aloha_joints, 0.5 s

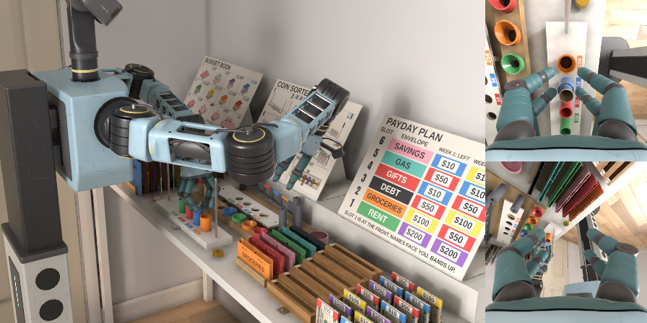R joints 84 64 -74 91 -67 106 -8, 438 -293 251, -27 32 -91, -77 -64 0, 60, tips 19 -38 131, 19 38 131, -19 38 131, -19 -38 131. L joints 85 30 -105 118 -102 61 -91, 351 -3 85, -1 -27 -96, -100 0 1, 31, tips 19 24 131, 19 -23 131, -19 -23 131, -19 23 131. Torso joints 714. Base. Camera -395 -1441 788, 49 80 -34, 85 -52 0
[1.486, 0.532, -1.831, 2.057, -1.774, 1.068, -1.583, 0.27, 0.019, 0.024, 0.131, 0.019, -0.023, 0.131, -0.019, -0.023, 0.131, -0.019, 0.023, 0.131, 1.475, 1.118, -1.294, 1.587, -1.171, 1.845, -0.135, 0.53, 0.019, -0.038, 0.131, 0.019, 0.038, 0.131, -0.019, 0.038, 0.131, -0.019, -0.038, 0.131, 0.714, 0.000, 0.000, 0.000]

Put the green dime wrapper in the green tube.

[1.535, 0.572, -1.785, 2.075, -1.692, 1.110, -1.626, 0.26, 0.019, 0.023, 0.131, 0.019, -0.022, 0.131, -0.019, -0.024, 0.131, -0.019, 0.024, 0.131, 1.475, 1.118, -1.294, 1.587, -1.171, 1.845, -0.134, 0.54, 0.019, -0.039, 0.131, 0.019, 0.038, 0.131, -0.019, 0.038, 0.131, -0.019, -0.038, 0.131, 0.714, 0.000, 0.000, 0.000]
